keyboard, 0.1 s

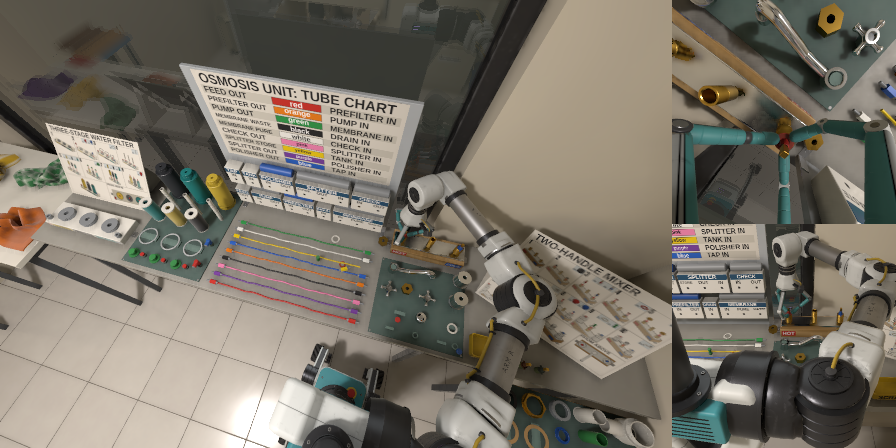R 252 915 478, 0 100 0, -99 0 13, 17, tips 0 -13 166, 14 7 167, -14 8 167. Base. Camera 971, 0 86 51, 100 0 0

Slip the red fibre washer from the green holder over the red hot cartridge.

> thumb 0 -3 1 index 3 1 1 middle -2 2 1
